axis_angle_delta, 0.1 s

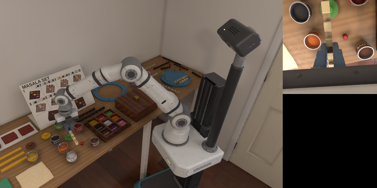R 628 -227 989, 1 1 -100, -99 -16 -1, 11. Base. Camera 675 696 1859, -38 -72 -58, -90 44 5

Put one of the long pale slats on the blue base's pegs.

position: -5.7 -3.6 0.0; rotation: -0.07 0.07 -0.99 5.0; gripper: 0.0
base: 0.0 0.0 0.0
